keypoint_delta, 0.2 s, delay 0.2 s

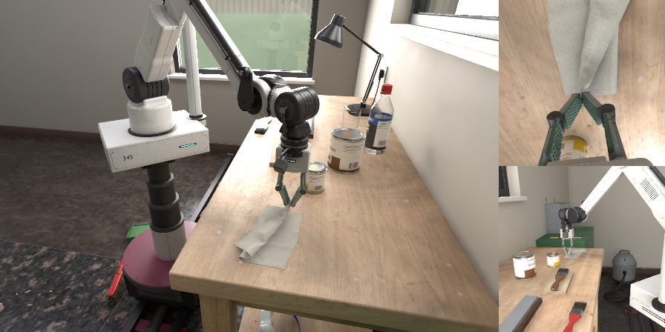R 103 439 643, 0 100 0, -97 0 26, 3. Base. Camera 479, 0 46 89, 100 0 0

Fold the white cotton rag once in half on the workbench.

R510523502494501500504501501 B500500500
